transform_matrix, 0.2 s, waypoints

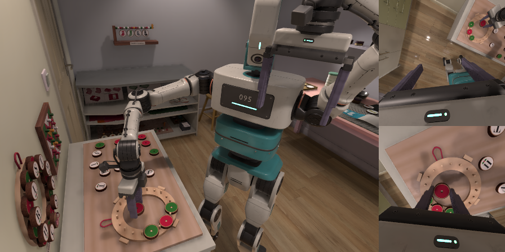R 551 -192 84, -2 0 -100, -87 -49 1, 52. L 395 195 536, 0 0 -100, 0 -100 0, 128. Base. Camera 905 262 745, -72 -49 -49, -57 82 4
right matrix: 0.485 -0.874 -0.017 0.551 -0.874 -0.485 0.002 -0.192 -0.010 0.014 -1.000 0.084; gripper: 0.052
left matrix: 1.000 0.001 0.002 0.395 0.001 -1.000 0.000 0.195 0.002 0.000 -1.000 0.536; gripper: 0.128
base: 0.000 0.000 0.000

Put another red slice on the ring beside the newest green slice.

right matrix: 0.423 -0.906 0.002 0.586 -0.906 -0.423 -0.002 -0.171 0.003 0.000 -1.000 0.079; gripper: 0.042
left matrix: 1.000 0.001 0.000 0.395 0.001 -1.000 -0.001 0.195 0.000 0.001 -1.000 0.536
